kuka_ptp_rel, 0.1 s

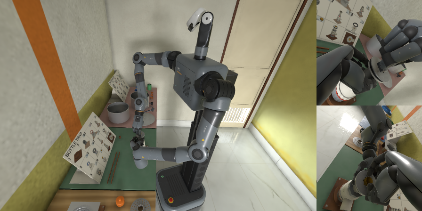R joints 67 63 -121 118 -12 -18 81, 372 -72 209, -1 0 -100, 46 89 -1, 6, tips 12 29 108, 25 59 110, 6 44 65, -13 41 58. L joints 13 19 -41 74 109 -54 -9, 370 -75 164, -63 -76 -17, -77 60 20, 11, tips 17 -27 123, 25 -65 125, 6 -45 63, -14 -43 57. Torso joints 876. Base. Camera 501 663 930, -28 -79 -54, -95 30 4

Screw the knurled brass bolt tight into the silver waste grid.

R: PTP_REL {A1 0.00, A2 -0.02, A3 -0.01, A4 0.05, A5 0.01, A6 -0.08, A7 -0.01}
R: GRIP(0.0)
R: SET_thumb({thumb_x 1.1, thumb_y -0.1, thumb_z 0.0})
R: SET_ring({ring_x -0.2, ring_y 1.6, ring_z -1.3})
L: GRIP(0.0)
